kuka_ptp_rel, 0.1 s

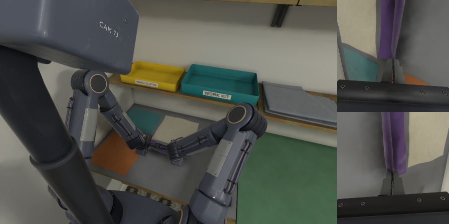R joints 1 52 27 124 -119 52 31, 461 -66 60, 57 0 -82, 82 -1 57, 3. L joints -17 43 -5 128 -134 30 49, 462 121 59, 57 0 -82, -82 1 -57, 2. Torso joints 469. Base. Camera -117 -180 819, 74 24 -62, 32 -95 1

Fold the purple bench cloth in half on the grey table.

R: PTP_REL {A1 -0.11, A2 1.11, A3 -0.25, A4 1.27, A5 -2.44, A6 1.76, A7 2.60}
R: GRIP(5.7)
L: PTP_REL {A1 1.14, A2 1.11, A3 1.27, A4 1.38, A5 -2.49, A6 3.00, A7 2.42}
L: GRIP(0.3)
